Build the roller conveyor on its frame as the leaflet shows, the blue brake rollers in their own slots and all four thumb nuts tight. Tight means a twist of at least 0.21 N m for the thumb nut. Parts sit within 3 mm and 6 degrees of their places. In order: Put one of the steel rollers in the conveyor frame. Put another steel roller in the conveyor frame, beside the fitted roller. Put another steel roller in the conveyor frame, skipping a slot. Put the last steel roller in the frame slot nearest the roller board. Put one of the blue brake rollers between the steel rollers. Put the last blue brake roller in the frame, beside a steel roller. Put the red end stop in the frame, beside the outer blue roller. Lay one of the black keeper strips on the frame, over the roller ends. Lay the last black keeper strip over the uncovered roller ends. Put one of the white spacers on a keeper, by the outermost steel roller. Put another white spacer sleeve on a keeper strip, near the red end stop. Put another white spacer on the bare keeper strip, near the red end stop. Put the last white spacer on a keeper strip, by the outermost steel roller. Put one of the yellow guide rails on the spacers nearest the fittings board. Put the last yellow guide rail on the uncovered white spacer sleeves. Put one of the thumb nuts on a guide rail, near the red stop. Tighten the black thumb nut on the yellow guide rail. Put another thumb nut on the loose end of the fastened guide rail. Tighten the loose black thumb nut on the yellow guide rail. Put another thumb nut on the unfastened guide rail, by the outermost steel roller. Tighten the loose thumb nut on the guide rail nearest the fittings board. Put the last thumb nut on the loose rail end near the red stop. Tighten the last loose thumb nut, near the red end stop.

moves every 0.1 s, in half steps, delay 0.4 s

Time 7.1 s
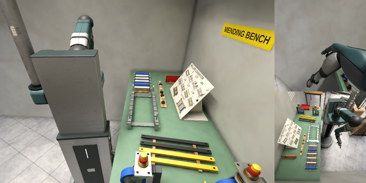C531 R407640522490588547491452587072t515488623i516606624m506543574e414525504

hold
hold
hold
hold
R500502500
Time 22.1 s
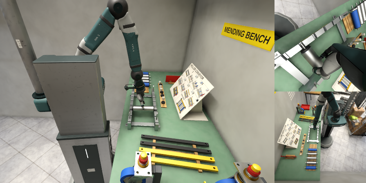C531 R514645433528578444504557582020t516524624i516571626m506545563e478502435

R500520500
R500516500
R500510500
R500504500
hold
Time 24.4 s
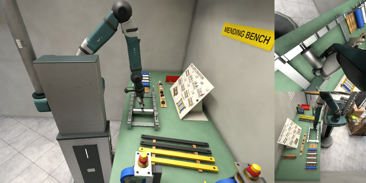C531 R514650434528578444504557582024t516519624i515574626m506544567e482505436

R507488603510502499500
R509494611510500499500
R509496613510498499500
R507496615510498499500
R504498615510498499500
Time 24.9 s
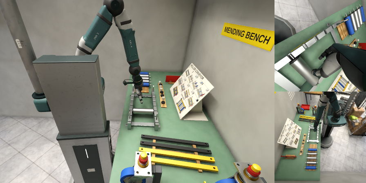C531 R511641448530580448503554584027t516518624i515576626m506543573e472499442

R501498615510498499500
R501498615511498497500
R499498615511498497500
R499498615510500499500
R499498615511500500500
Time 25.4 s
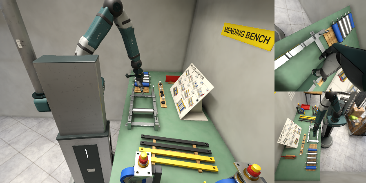C531 R514640476531584455502547588027t516518624i515576626m506543574e469502454

R496500614511500500500t499500500
R494498613510498499500
R494498613511498500500
R493498612511500500500
R493498612511502500500
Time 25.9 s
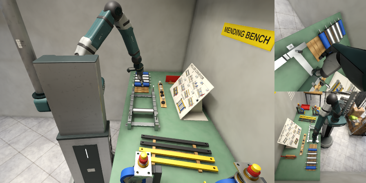C531 R514640506532587463502539592027t516518624i515576626m506543574e467507466

R494498610511500500500
R496498612513500499500
R494498613513500499500
R493496612511502500500
R492496610511502500500
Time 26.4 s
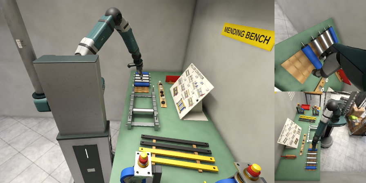C531 R513639535531590471502530595027t515518624i515576626m506543574e466514478

R493498609511500500500
R493500606511500500500
R496506595511502500500
R499512581511502500500
R503520552508502500500
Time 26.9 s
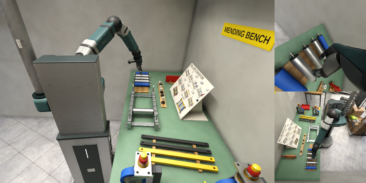C531 R512639563530593479502521598027t515518624i515576626m506543574e464526488

R504522527507502499500
R503514509
hold
hold
hold
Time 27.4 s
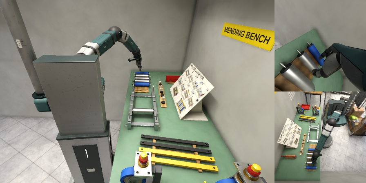C531 R511641586529595486503513599027t515518624i515576626m506543574e463541497

hold
R500500500
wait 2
R504524496506500494500
R510548493512498492500
R514554492507500493500
R516542496
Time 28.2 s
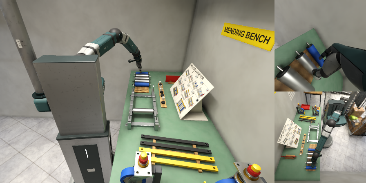C531 R512643587530595488504511599027t515518624i515576626m506543574e464543498

R511532497501502499500
R509526497t500505500i500494500
R507516499
R504508499t500505500i500493500
Ri500495499
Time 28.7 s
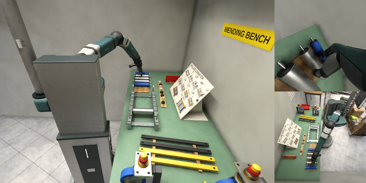C531 R514652586534594493504506600027t515518624i515576626m506543574e465548498

R500502500t501513498i501487497m500500498
Rt502521495i503479494m500500497
Rt502525493i503477493m500500497
Rt503525493i504476493m500500497
Rm500500497
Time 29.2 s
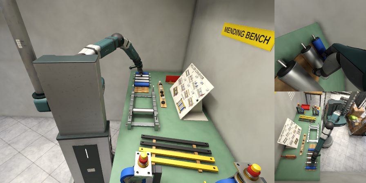C531 R516656586534594493505506600022t515520625i515571626m506543574e466551499

R500498500i503475492m500500497
R500488500t502524493m500500497
R500472500
R500450497m500500497
R500434492497500500500
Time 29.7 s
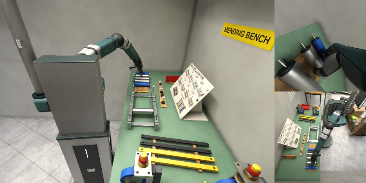C531 R516656586534594493505506600020t515522624i516570626m506543569e466551499

R499434470493498501500
R500442445490498501500m500501498
R502452421489498500500
R501456405489498500500
R501462397489500500500
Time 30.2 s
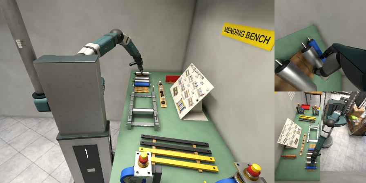C531 R516646584534594492504507600020t515522624i514570625m507543565e465544497

R503466393489500500500
R503468393489500500500
R501470391489498500500
R500472390486498500500
R500474390487498501500
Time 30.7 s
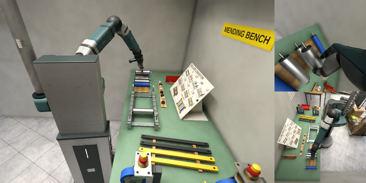C531 R516635565535593485503515599020t515522624i514570625m507544563e465524487

R501476391487500501500
R501480391489500500500t500524493
R501482388489500500500
R500482387489498500500
R500484387487498501500
